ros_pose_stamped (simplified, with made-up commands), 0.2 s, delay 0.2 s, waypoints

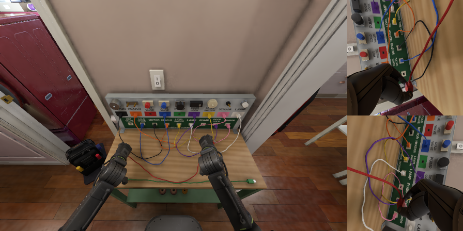R 455 -193 932, 41 -67 -62, 86 52 0, 6, tips 13 27 104, 13 52 105, 6 37 53, -9 35 47, -18 35 43. L 430 275 901, 41 66 -62, -85 52 -1, 5, tips 13 -27 104, 13 -53 105, 6 -38 53, -9 -34 48, -18 -34 44. Base. Head 0 45. Camera 133 0 1462, 71 0 -71, 0 -100 0
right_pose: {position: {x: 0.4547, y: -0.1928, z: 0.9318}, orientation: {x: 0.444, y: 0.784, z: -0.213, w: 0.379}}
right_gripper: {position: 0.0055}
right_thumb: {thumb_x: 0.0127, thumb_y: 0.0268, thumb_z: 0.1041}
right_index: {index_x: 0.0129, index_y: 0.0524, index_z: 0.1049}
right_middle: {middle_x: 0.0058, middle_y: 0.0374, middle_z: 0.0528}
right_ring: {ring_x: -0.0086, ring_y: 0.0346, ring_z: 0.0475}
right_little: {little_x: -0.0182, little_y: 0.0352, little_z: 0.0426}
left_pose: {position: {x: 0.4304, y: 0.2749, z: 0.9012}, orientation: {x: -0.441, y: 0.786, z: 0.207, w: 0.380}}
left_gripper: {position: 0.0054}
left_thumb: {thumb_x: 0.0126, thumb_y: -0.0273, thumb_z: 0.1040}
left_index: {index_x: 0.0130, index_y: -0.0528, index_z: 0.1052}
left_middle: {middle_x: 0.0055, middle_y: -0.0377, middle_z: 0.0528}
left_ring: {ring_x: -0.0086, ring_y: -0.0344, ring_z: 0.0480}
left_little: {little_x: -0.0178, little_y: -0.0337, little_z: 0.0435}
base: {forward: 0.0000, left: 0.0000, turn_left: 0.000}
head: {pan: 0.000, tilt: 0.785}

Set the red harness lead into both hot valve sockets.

right_pose: {position: {x: 0.4994, y: -0.0856, z: 0.9524}, orientation: {x: 0.314, y: 0.842, z: -0.148, w: 0.413}}
right_gripper: {position: 0.0000}
right_thumb: {thumb_x: 0.0138, thumb_y: 0.0391, thumb_z: 0.1003}
right_index: {index_x: 0.0146, index_y: 0.0418, index_z: 0.1017}
right_middle: {middle_x: 0.0057, middle_y: 0.0369, middle_z: 0.0531}
right_ring: {ring_x: -0.0089, ring_y: 0.0348, ring_z: 0.0474}
right_little: {little_x: -0.0176, little_y: 0.0340, little_z: 0.0434}
left_pose: {position: {x: 0.4894, y: 0.2778, z: 0.9211}, orientation: {x: -0.314, y: 0.843, z: 0.144, w: 0.414}}
left_gripper: {position: 0.0000}
left_thumb: {thumb_x: 0.0138, thumb_y: -0.0383, thumb_z: 0.1003}
left_index: {index_x: 0.0149, index_y: -0.0403, index_z: 0.1013}
left_middle: {middle_x: 0.0055, middle_y: -0.0377, middle_z: 0.0527}
left_ring: {ring_x: -0.0078, ring_y: -0.0336, ring_z: 0.0485}
left_little: {little_x: -0.0174, little_y: -0.0337, little_z: 0.0435}
base: {forward: 0.0002, left: 0.0000, turn_left: 0.000}
head: {pan: 0.002, tilt: 0.787}
